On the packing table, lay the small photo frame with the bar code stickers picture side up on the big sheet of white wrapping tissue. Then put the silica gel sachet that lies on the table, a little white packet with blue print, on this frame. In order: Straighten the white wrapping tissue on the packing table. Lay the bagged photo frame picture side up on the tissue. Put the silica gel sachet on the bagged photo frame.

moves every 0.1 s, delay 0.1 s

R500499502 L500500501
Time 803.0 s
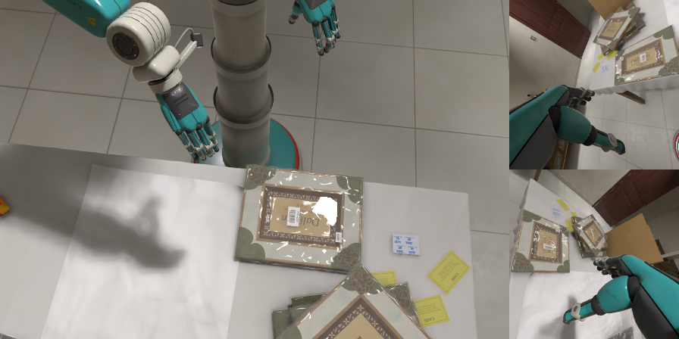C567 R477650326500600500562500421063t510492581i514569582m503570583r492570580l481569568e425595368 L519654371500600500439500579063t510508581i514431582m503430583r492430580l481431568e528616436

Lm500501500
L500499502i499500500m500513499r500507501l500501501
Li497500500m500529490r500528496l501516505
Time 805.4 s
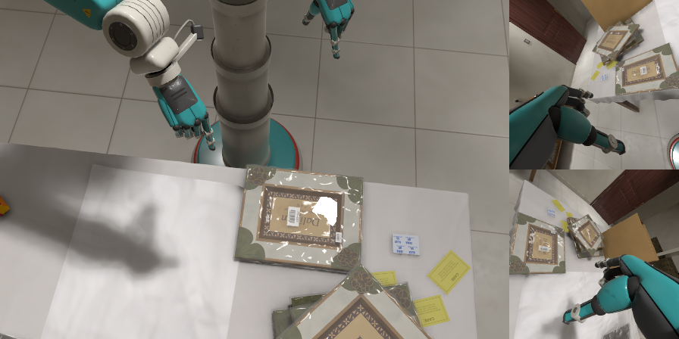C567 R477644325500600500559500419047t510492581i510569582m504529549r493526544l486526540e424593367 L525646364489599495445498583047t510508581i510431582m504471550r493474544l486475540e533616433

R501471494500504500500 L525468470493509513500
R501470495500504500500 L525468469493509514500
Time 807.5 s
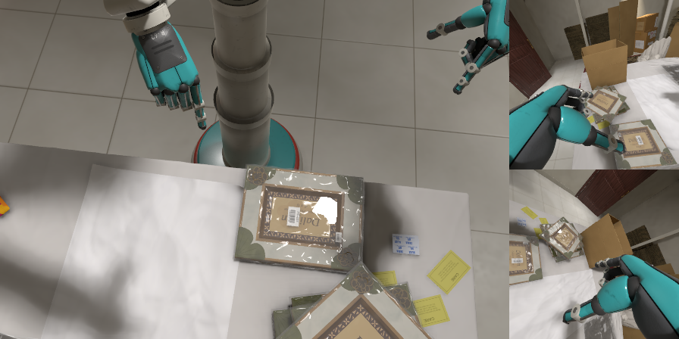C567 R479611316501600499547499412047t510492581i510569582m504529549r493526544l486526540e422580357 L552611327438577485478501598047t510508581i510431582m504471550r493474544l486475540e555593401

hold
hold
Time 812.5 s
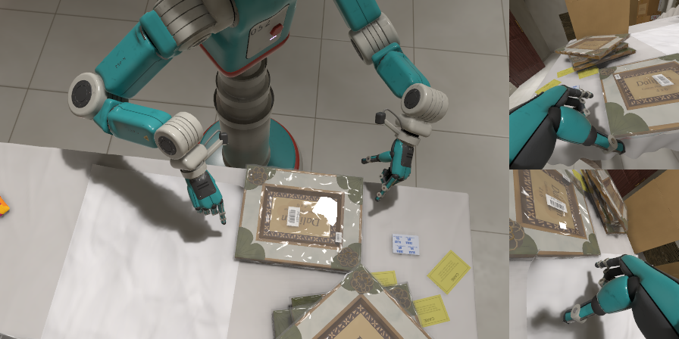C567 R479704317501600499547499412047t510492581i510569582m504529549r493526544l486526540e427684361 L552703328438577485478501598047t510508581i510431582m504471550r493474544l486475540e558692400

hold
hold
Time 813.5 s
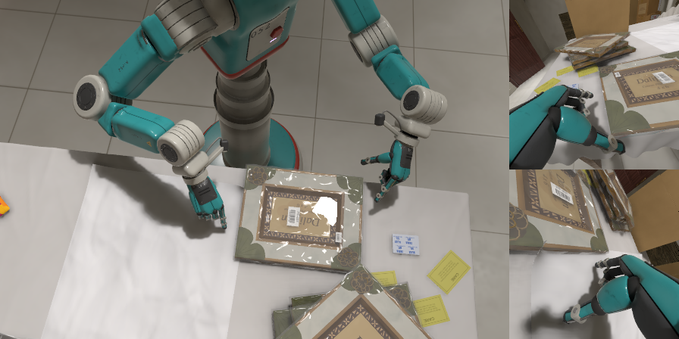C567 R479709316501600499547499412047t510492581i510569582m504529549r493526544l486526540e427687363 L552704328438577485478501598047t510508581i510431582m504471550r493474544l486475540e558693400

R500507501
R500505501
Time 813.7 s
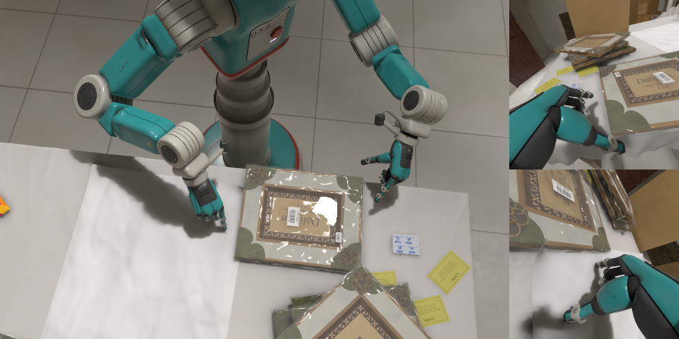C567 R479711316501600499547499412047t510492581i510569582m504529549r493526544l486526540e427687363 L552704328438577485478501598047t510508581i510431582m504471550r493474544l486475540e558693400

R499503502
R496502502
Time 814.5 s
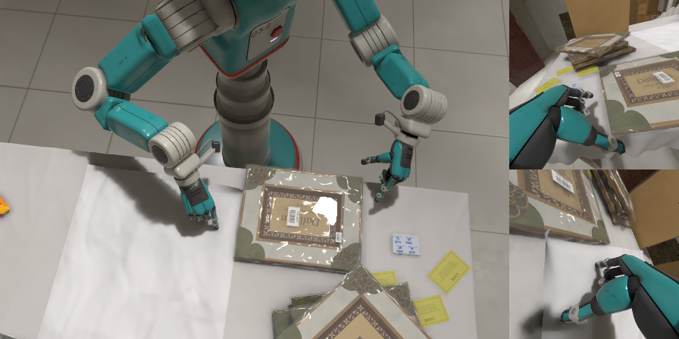C567 R474711317500600499547499412048t512491581i510570582m504529549r493526544l486526540e426687367 L552704328438577485478502598047t510508581i510431582m504471550r493474544l486475540e558693400

Rt496503501
Rt496504501
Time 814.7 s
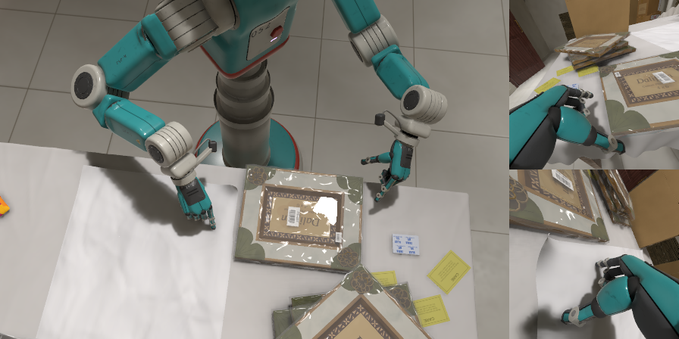C567 R473711317500600499547499412048t512492580i510570581m504529549r493526544l486526540e425687368 L552704328438577485478502598047t510508581i510431582m504471550r493474544l486475540e558693400

Rt496505502
Rt497506502
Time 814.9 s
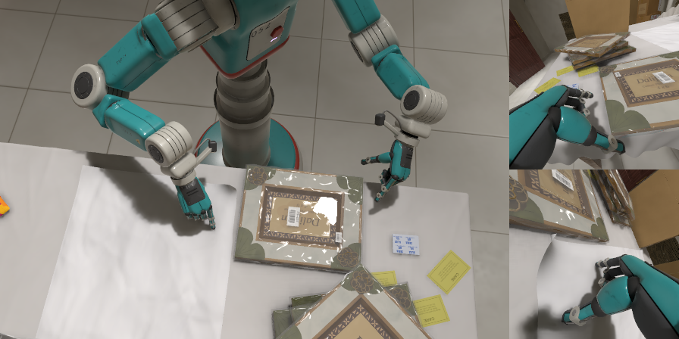C567 R473711317500600499547499412048t511492581i510570582m504529549r493526544l486526540e425687368 L552704328438577485478502598047t510508581i510431582m504471550r493474544l486475540e558693400

Rt497507502
Rt497507501
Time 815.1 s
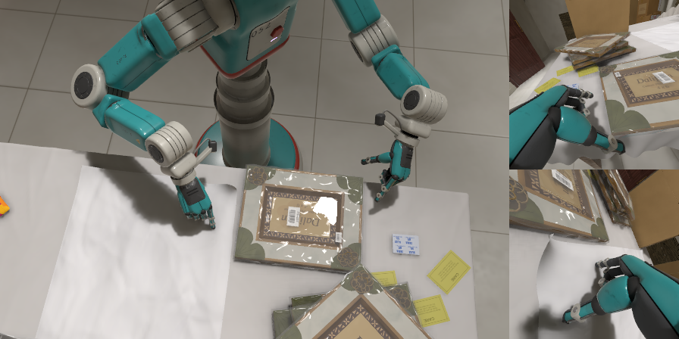C567 R473711317500600499547499411047t510492581i510570582m504529549r493526544l486526540e425687368 L552704328438577485478502598047t510508581i510431582m504471550r493474544l486475540e558693400

hold
hold
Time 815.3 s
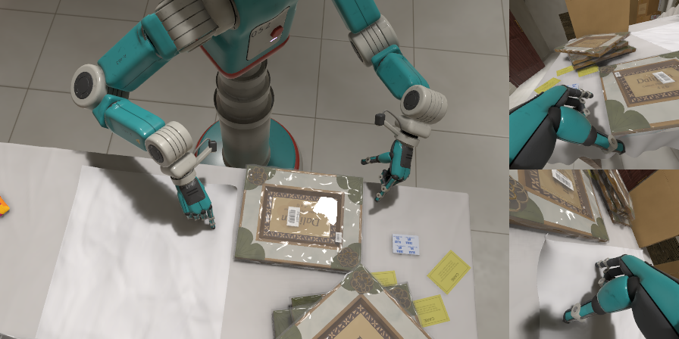C567 R473711317500600499547499411047t510493581i510570582m504529549r493526544l486526540e425687368 L552704328438577485478502598047t510508581i510431582m504471550r493474544l486475540e558693400

Rt498507501
Rt499507502
Rt499508502
Rt499509502
R499501501t500509502
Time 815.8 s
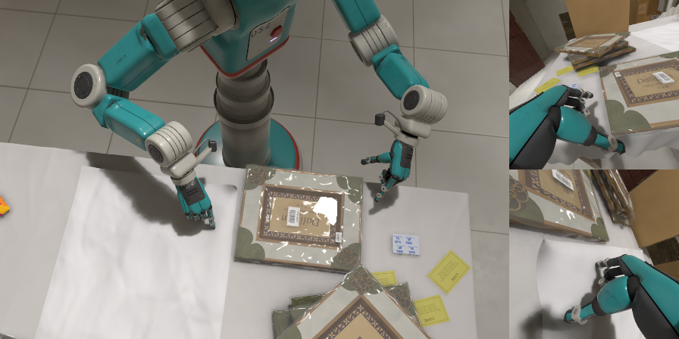C567 R473711317500600499547499412046t509493581i510570582m504529549r493526544l486526540e425687368 L552704328438577485478502598047t510508581i510431582m504471550r493474544l486475540e558693400

R501495499500500498500 L499500501
R503489497500500497500 L499501500
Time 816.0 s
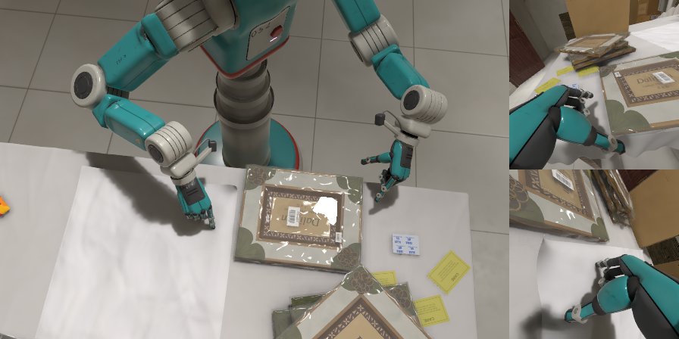C567 R473711317500600499547499412045t509494582i510570582m504529549r493526544l486526540e425687368 L552704328438577485478502598047t510508581i510431582m504471550r493474544l486475540e558693400

R506486492502499494500t500503500 L499501500e504497501
R510485489505498490500t501494499 L499501501e506496502
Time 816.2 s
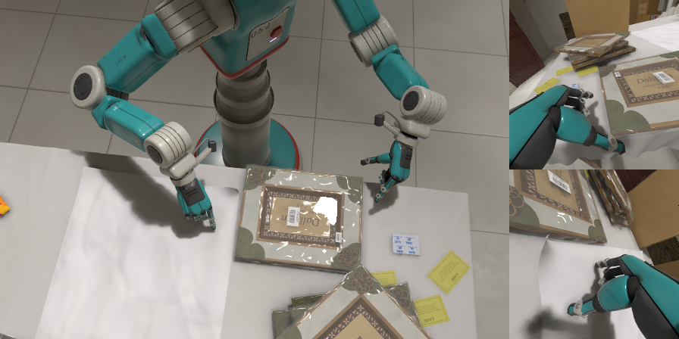C567 R474709316502600500546499411039t509501583i510569582m504529549r493526544l486526540e425687367 L552704327438577485478501598047t510508581i510431582m504471550r493474544l486475540e558693400

R514488484508497487500t501491498 L499501501e505497501
R517493480509497485500 L499501501e503498500
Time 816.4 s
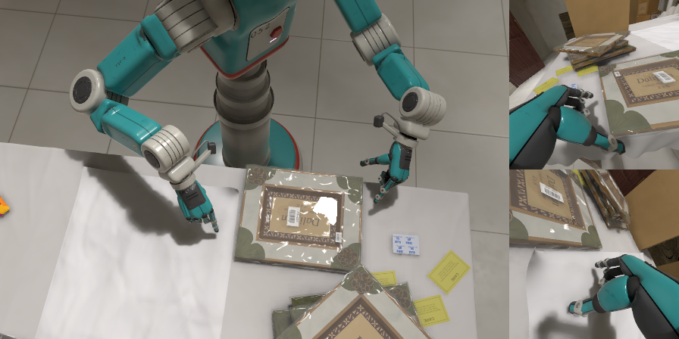C567 R476706313509600503548499412039t509500583i510569582m504529549r493526544l486526540e426686363 L552704327438577485478501598047t510508581i510431582m504471550r493474544l486475540e559693401

R518496477509497484500 L499501500e502497500
R518498477508497484500 L499501500e502497499
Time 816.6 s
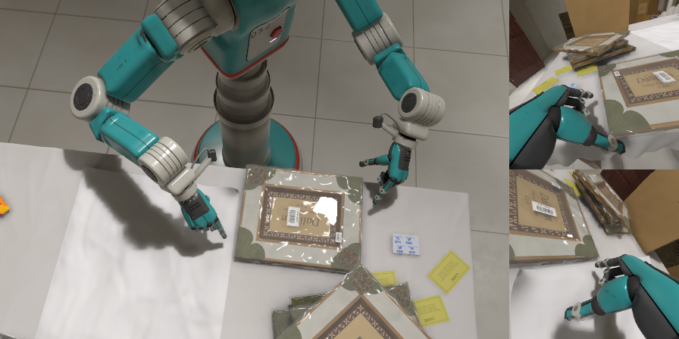C567 R480705309519598511550500413045t510494582i510569582m504529549r493526544l486526540e428685358 L551705327438577485478501598047t510508581i510431582m504471550r493474544l486475540e560692401

R517500478508497485500t500499500 L499502501
R516502481508498487500 L499502501
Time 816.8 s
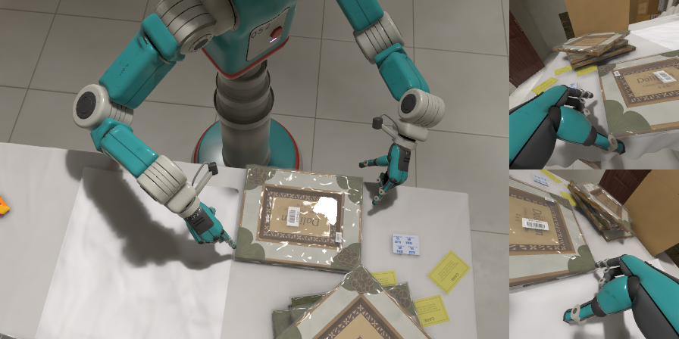C567 R484705304530594517551499414046t510493581i510569582m504529549r493526544l486526540e430684354 L551705327438577485478501598047t510508581i510431582m504471550r493474544l486475540e560692401

R513502485506498489500
R510504490504498491500 L498502501
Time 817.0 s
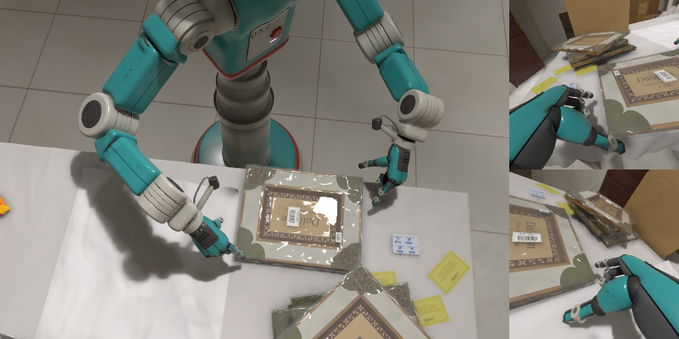C567 R487705300539589523553499415047t510492581i510569582m504529549r493526544l486526540e433684349 L551706327438577485478502598047t510508581i510431582m504471550r493474544l486475540e560692401

R506508496502499495500 L498506501
R504510501 L497510500
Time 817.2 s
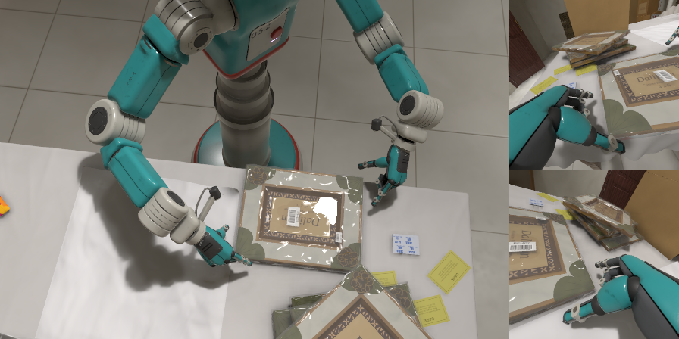C567 R490706297544586527554498416047t510492581i510569582m504529549r493526544l486526540e436685347 L551706327438577485478501598047t510508581i510431582m504471550r493474544l486475540e560692401

R503509504 L497509499
R504507504500500500500 L496507499
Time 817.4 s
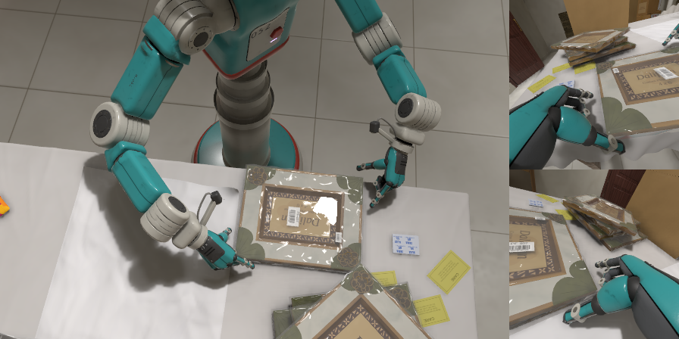C567 R491708297545585527554498416047t510492581i510569582m504529549r493526544l486526540e437686347 L550708326438577485478501598047t510508581i510431582m504471550r493474544l486475540e559693401

R505504505 L494504498
R507502506 L493501497
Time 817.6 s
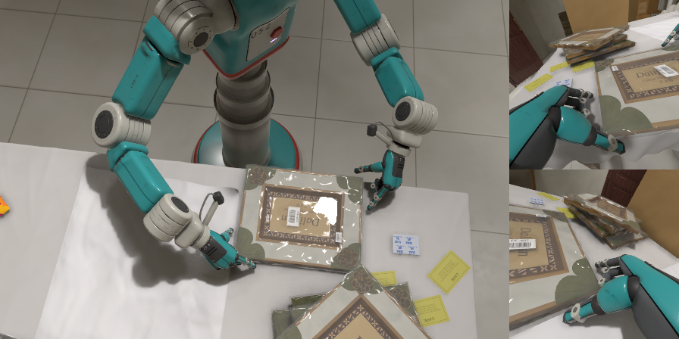C567 R491710297545585527554498416047t510492581i510569582m504529549r493526544l486526540e438687348 L549710326438577485478501598047t510508581i510431582m504471550r493474544l486475540e558693401

R507500505 L493500499
R507499503 L493499500
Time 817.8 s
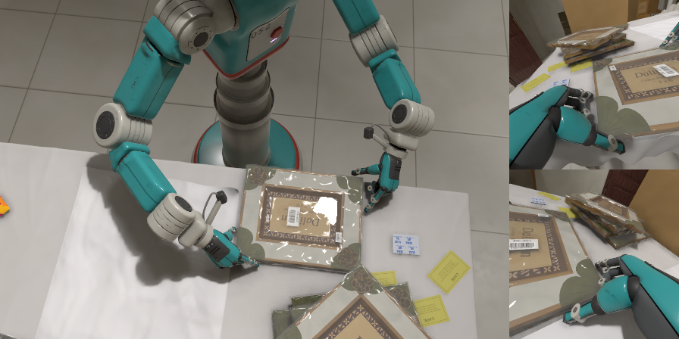C567 R493710298545585528554498416047t510492581i510569582m504529549r493526544l486526540e438687348 L548711325438577485478501598047t510508581i510431582m504471550r493474544l486475540e558693400

R505499503 L494499501
R504499502 L495499501i502501501
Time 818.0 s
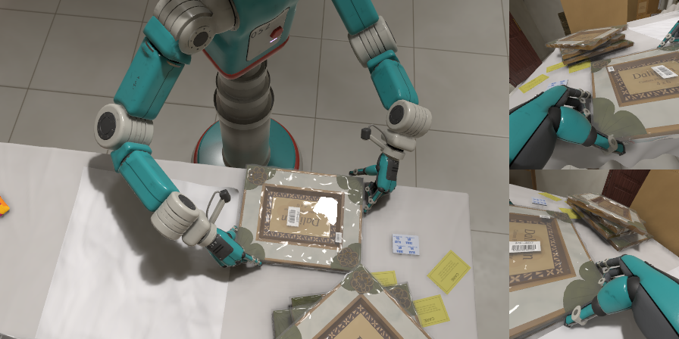C567 R494710298545585528554498416049t507490580i510570582m504529549r493526544l486526540e438688348 L547710324438577485478502597048t510508581i508429581m504471550r493474544l486475540e557693400

Rt506504502 Li504502501
R501498502t507506503 L497498502i505503502
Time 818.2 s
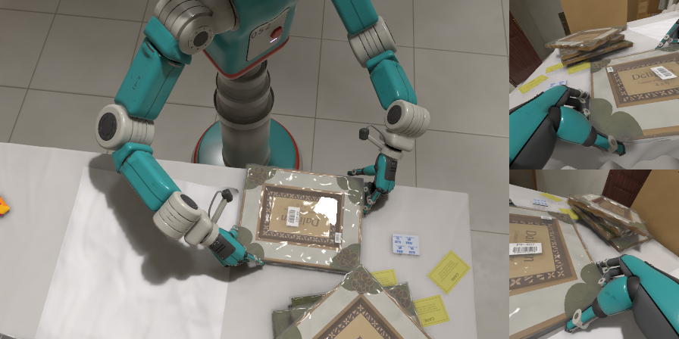C567 R495710299545585528554498416052t505488579i509570582m504529549r493526544l486526540e439688348 L546710324438577484477502597049t510508581i507428580m504471550r493474544l486475540e557694400

R501496502t509508503 L498496502i505504502
R501493502t510509504i501499500 L498494502i506505503e504495498
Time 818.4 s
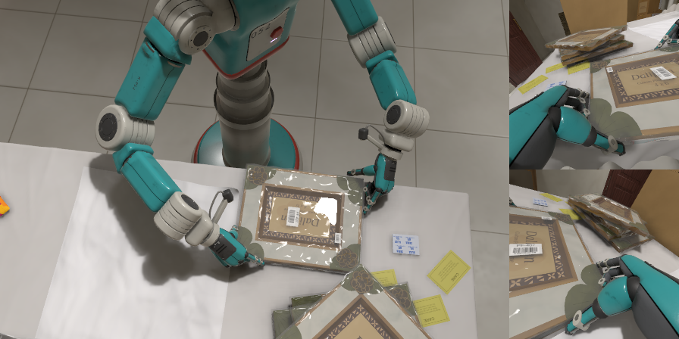C567 R495710298545585528554498416052t504487579i509570582m504529549r493526544l486526540e439688347 L546710324438577484477502597049t510508581i507428580m504471550r493474544l486475540e557694400

R501490502t511510504 L498491502e506493498
R501489502t512510504 L498489502i507506503e506493498
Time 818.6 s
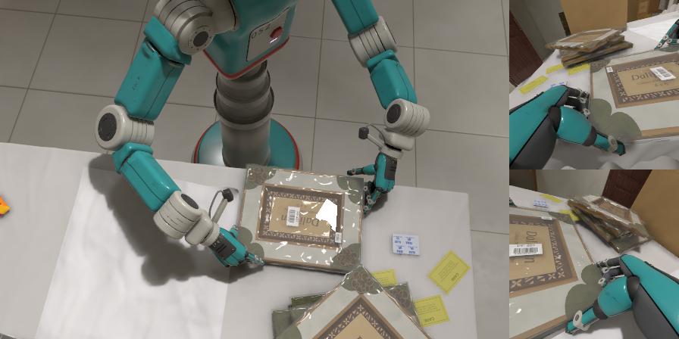C567 R495709298545585528554498416052t504488579i509570581m504529549r493526544l486526540e439687347 L546709324438577484477501597049t510508581i507428580m504471550r493474544l486475540e558693400

R501489502t513512504 L498489501i508507503
R501490502t514513504i501500500 L498490501
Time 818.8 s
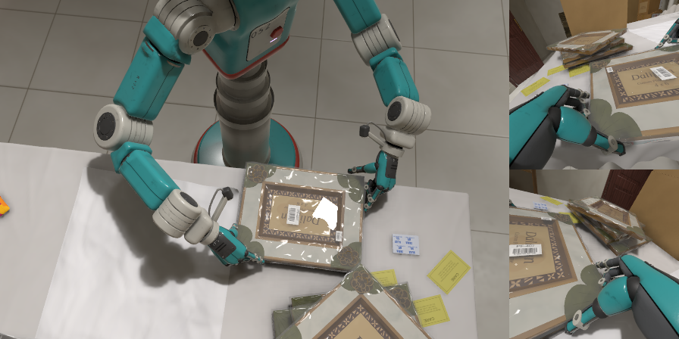C567 R495707298545585528555498416052t505487579i510569582m504529549r493526544l486526540e438686347 L546707325438577484477501597049t510509581i507428580m504471550r493474544l486475540e559692400

R501493502t514514504 L497493501i508507503
Rt515515504 L497496502t500498501i508508504
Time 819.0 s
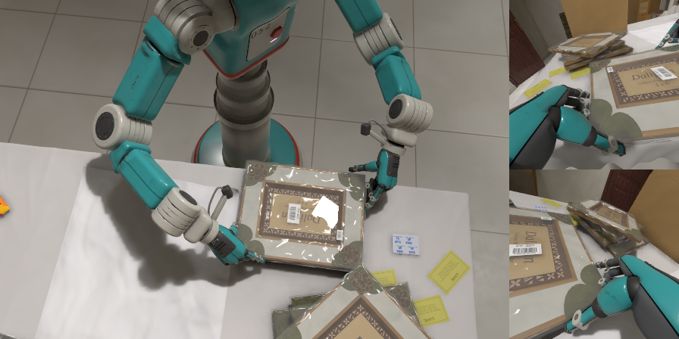C567 R495705298545585528555498416051t506488579i510569582m504529549r493526544l486526540e438686346 L546705324438577484477501597049t510509581i507428580m504471550r493474544l486475540e560691400

Rt516516504 Li509508504
R501499503 Li509509504
